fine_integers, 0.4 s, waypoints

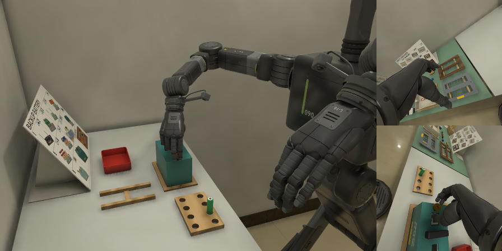R 414 -242 123, -1 -1 -100, 49 87 -1, 32, tips 15 23 124, 24 70 125, 6 70 125, -10 40 65, -21 38 58. L 418 282 340, 0 0 -100, -100 0 0, 96, tips 15 12 123, 21 -106 124, 4 -106 125, -13 -107 122, -28 -104 102. Base. Camera 751 561 627, -38 -82 -42, -91 42 0
41423,-24225,12340,-7866,-30376,146,3191,1523,2323,12400,2354,6992,12498,638,7035,12513,-995,4012,6518,-2121,3798,5778,41753,28169,33964,-22212,22213,40,9600,1504,1197,12309,2111,-10566,12424,397,-10619,12530,-1255,-10691,12154,-2815,-10436,10222,0,0,0

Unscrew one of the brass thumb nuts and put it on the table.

41325,-24114,12269,-16809,-26470,104,3224,1536,2331,12402,2353,6999,12496,636,7042,12509,-1002,4017,6527,-2120,3898,5878,41794,28152,33945,-22211,22211,27,9600,1501,1194,12310,2112,-10562,12425,396,-10616,12531,-1257,-10692,12153,-2817,-10434,10224,1,8,-2
